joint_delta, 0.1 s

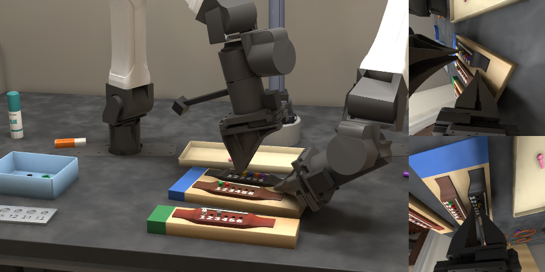R joints 48 2 119 44 84 -21, 254 -79 48, 9 26 -96, -94 34 0, 13. L joints 31 30 109 26 35 19, 293 -15 26, -29 -78 -55, 19 52 -83, 0. Camera 1317 -111 477, -94 -2 -34, -2 100 -1

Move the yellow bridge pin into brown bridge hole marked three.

R513497502500504513501
